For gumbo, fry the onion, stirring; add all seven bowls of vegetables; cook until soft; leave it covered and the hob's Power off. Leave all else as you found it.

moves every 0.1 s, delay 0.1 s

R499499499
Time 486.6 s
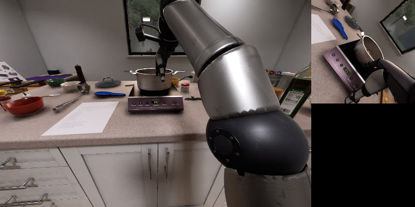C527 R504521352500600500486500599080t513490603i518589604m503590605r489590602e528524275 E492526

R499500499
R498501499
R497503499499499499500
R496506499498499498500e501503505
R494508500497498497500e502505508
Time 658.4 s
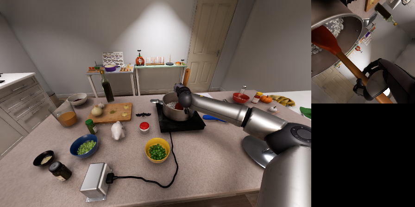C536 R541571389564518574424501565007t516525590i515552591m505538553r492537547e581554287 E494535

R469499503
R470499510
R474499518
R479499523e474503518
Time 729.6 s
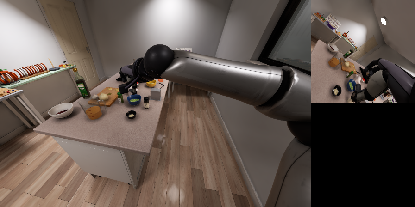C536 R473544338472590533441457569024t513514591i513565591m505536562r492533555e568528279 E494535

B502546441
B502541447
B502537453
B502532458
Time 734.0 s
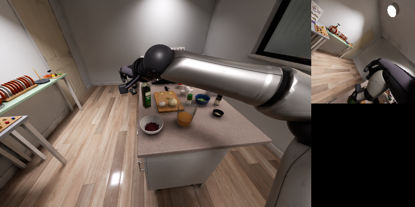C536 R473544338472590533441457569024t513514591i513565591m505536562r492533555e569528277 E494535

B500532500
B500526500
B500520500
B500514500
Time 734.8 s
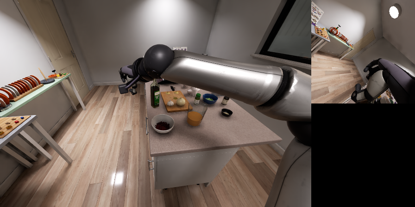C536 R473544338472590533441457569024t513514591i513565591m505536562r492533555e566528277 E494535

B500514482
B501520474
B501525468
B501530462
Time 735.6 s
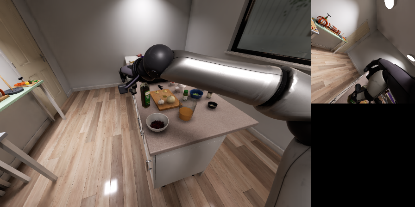C536 R473544338472590533441457569024t513514591i513565591m505536562r492533555e566528279 E494535

B503552433
B504555429
B504558425
B504561422
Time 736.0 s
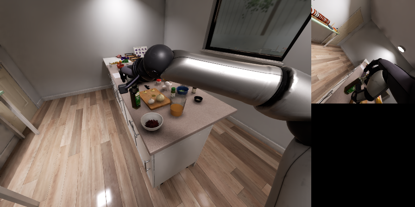C536 R473544338472590533441457569024t513514591i513565591m505536562r492533555e567528279 E494535

B504563419
B505565416
B506566414
B506567413
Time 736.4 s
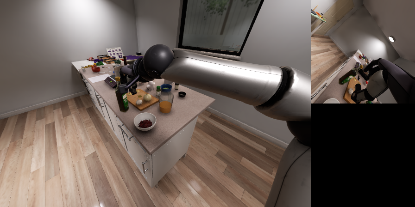C536 R473544338472590533441457569024t513514591i513565591m505536562r492533555e567528280 E494535

B506568413
B505568413
B505567413
B505566414
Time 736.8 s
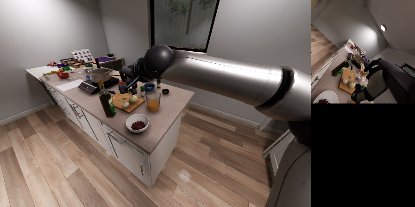C536 R473544338472590533441457569024t513514591i513565591m505536562r492533555e568528280 E494535

B505565416
B505563418
B505561421
B504558425
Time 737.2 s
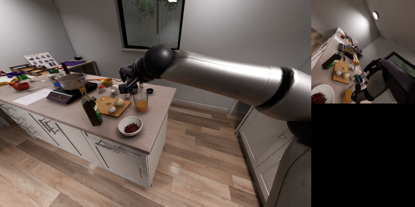C536 R473544338472590533441457569024t513514591i513565591m505536562r492533555e568528279 E494535

B503555429
B503552433
B503549437
B503544443
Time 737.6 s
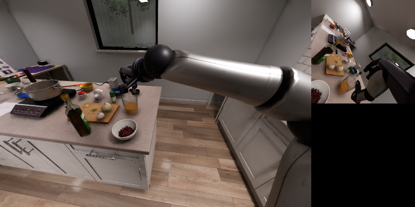C536 R473544338472590533441457569024t513514591i513565591m505536562r492533555e566528277 E494535

B502540449
B501535455
B501530461
B501525467
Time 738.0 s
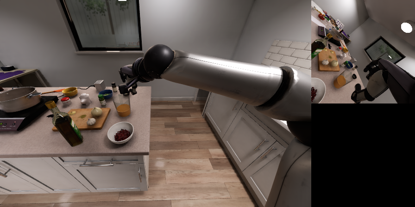C536 R473544338472590533441457569024t513514591i513565591m505536562r492533555e567528278 E494535

B501520474
B500515481
B500509488
hold
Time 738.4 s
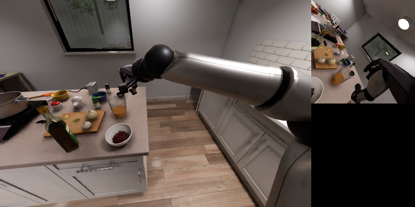C536 R473544338472590533441457569024t513514591i513565591m505536562r492533555e567528277 E494535

B500503499
B501507501
B501514500
R495500499 B502519500
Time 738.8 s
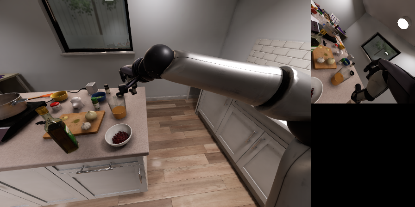C536 R473544338472590533442457569024t513514591i513565591m505536562r492533555e565528277 E494535

B502525500
B503530500
B503536500
B504540500
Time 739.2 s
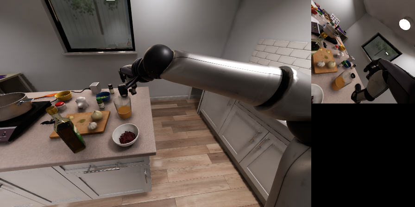C536 R473544338472590533441457569024t513514591i513565591m505536562r492533555e567528277 E494535

B505545500
B505549500
B505553500
B505557500
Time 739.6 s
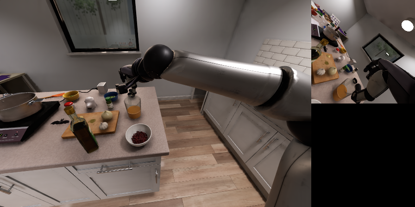C536 R473544338472590533441457569024t513514591i513565591m505536562r492533555e568528277 E494535

B506561500
B507565500
B507567500
B507570500
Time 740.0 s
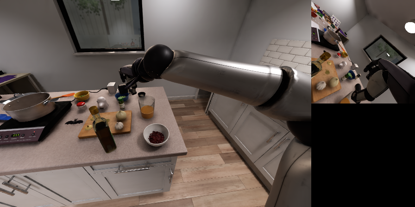C536 R473544338472590533441457569024t513514591i513565591m505536562r492533555e569528277 E494535

B507572500
B507574499
B507575499
B507576500
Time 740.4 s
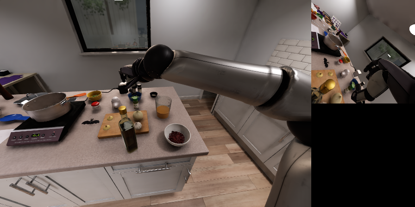C536 R473544338472590533441457569024t513514591i513565591m505536562r492533555e570528277 E494535

B508576500
B508576500
B507576500
B507576500
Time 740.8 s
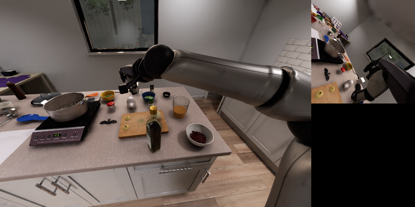C536 R473544338472590533441457569024t513514591i513565591m505536562r492533555e566528277 E494535

B507575500
B507573500
B507571500
B507568500
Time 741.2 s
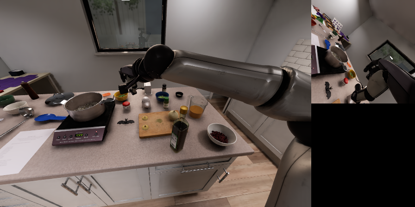C536 R473544338472590533441457569024t513514591i513565591m505536562r492533555e570528277 E494535

B507565500
B506562500
B506559500
B505556500
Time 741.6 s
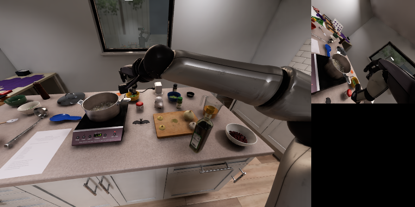C536 R473544338472590533441457569024t513514591i513565591m505536562r492533555e569528277 E494535

B505552500
B504547500
B504542500
B504537500
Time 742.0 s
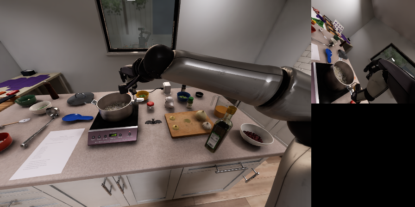C536 R473544338472590533441457569024t513514591i513565591m505536562r492533555e569528277 E494535

B504532500
B503527500
B502522499
B501516499
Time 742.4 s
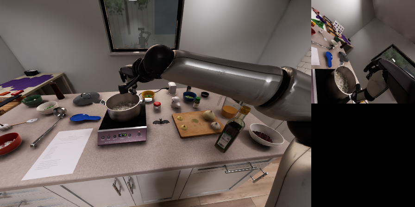C536 R473544338472590533441457569024t513514591i513565591m505536562r492533555e568528277 E494535

B501510500
hold
hold
hold
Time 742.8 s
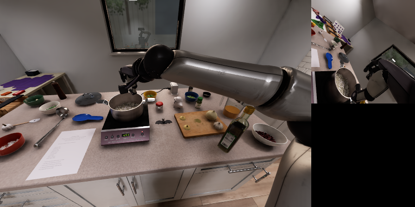C536 R473544338472590533441457569024t513514591i513565591m505536562r492533555e567528277 E494535

hold
hold
hold
hold
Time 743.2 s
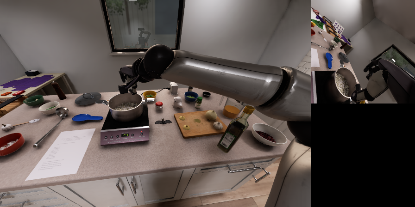C536 R473544338472590533441457569024t513514591i513565591m505536562r492533555e566528277 E494535

hold
E495501
E478500
E456500
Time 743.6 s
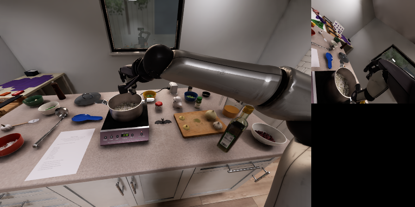C536 R472544338472590532441457568024t513514591i513565591m505536562r492533555e566528277 E494535

E445500
E455500
hold
hold
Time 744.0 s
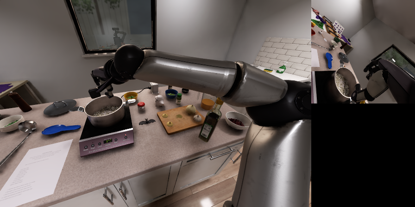C536 R453544331466590527430457556024t513514591i513565591m505536562r492533555e556528288 E483535

hold
hold
hold
hold
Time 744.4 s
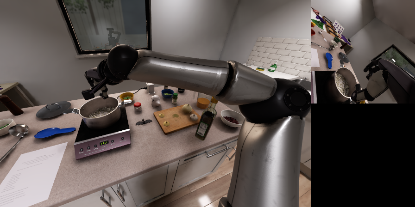C536 R449544329465590525427457554024t513514591i513565591m505536562r492533555e553528290 E481535

hold
Rt508504502i500505502m500500503
Rt529519502i500520506m499505520r500500511
Rt542536494i504541500m498536542r498514536
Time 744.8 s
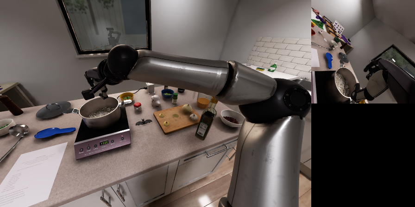C536 R449544329465590525427457554024t514514591i513565592m505536563r492533555e553528290 E481535

Rt537551480i505544492m499581529r495555543
Rt514556469i508535485m499587504r494581521
Rt495543474i506516490m499561482r495576492
Rt492524482i504506495m500516490r499537487
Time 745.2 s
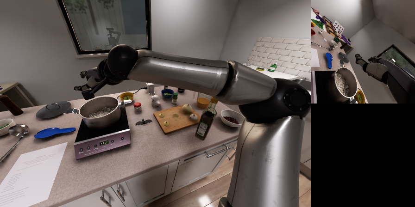C536 R449544329465590525427457554033t561570572i519615586m504616598r486594600e553528290 E481535

Rt493507496i500497503m500501499r500510493
Rt496491508i494474519m499469514r501488508
Rt490478514i492447524m500432502r502449512
Rt480467510i495432516m501420475r505423487
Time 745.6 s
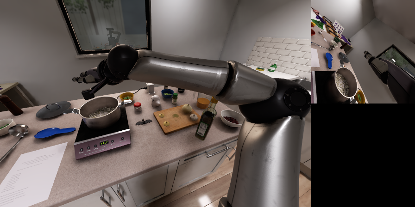C536 R449544329465590525427457554019t552584564i520613590m503618597r486614590e553528290 E481535

Rt470462498i498447505m502443458r505433461
Rt477471495i500473498m502478464r504465457
Rt486484494i500490498m501496484
Rt495493498i500497499
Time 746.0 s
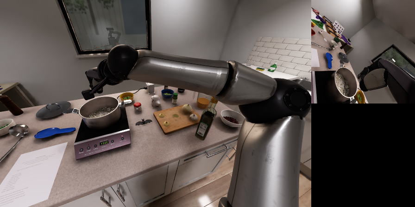C536 R449544329465590525427457554000t523542570i514546606m505537565r491534560e553528290 E481535

R499500499t498498499i500496499r500500497
R497505499500499500500t499499499i501497499m500500499
R494513498500497500500t499499499
R488529497500493500500t499499499i500498500
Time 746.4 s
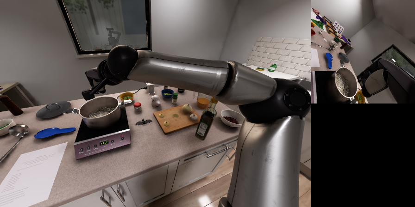C536 R448545329465590525427457553000t519538568i514541605m505537563r492534556e553528290 E481535

R482545497500488500500t498499499
R477558496500485500500t499499500e492519521
R474566496500483500500e489523525
R473570495500482500500e485526527
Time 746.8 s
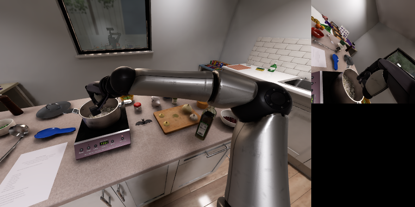C536 R443558328462590521421457544000t518537567i515539604m505537562r492534556e552531294 E481535

R473571495500482500500e482528527
R472571494500481500500
R472571494500481500500
R472571494500481500500
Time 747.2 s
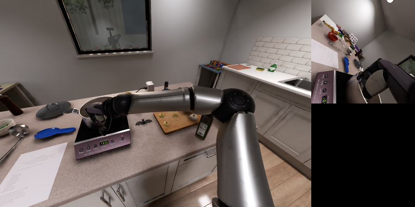C536 R435580327459590513414457528000t518537568i515539604m505537562r492534556e547540302 E481535

R473571494500482501500
R473570495500483501500
R474567495500483501500
R478556496500486500500
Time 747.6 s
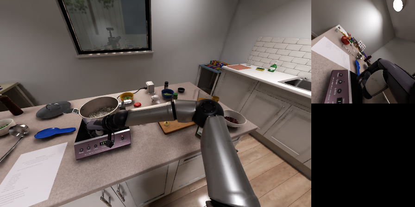C536 R426602325457590505410457511000t518537568i515539604m505537562r492534556e539553310 E481535

R484543497501489500500
R490526498501493500500
hold
R498505498
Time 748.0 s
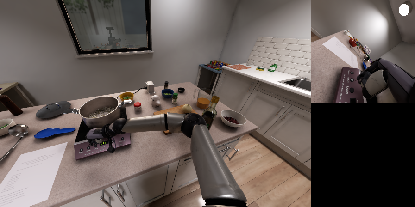C536 R421615324457590500410457501000t518537568i515539604m505537562r492534556e534571315 E481535

hold
hold
hold
R498507505
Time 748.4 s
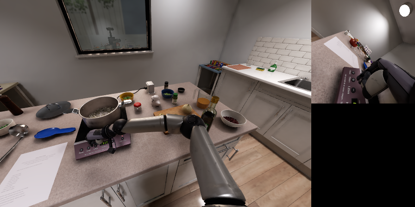C536 R421616324457590500410457500000t518537568i515539604m505537562r492534556e533573315 E481535

R497516510500501500500
R496523514
R496525515500501500500
R497521512
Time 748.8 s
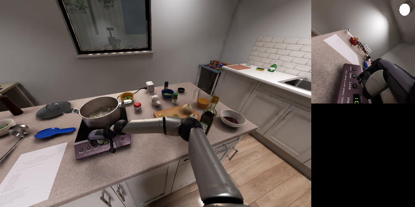C536 R421620326457590500410457500000t518537568i515539604m505537562r492534556e532577315 E481535

R497516508
R498511505
R498508504
R499506503
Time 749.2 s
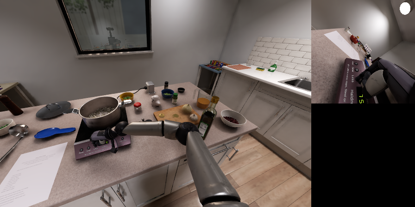C536 R420626330457590500410457501000t518537568i515538604m505537562r492534556e531583315 E481535

R499505502
R500501500
R501497498i500502501e504497500
R501496497
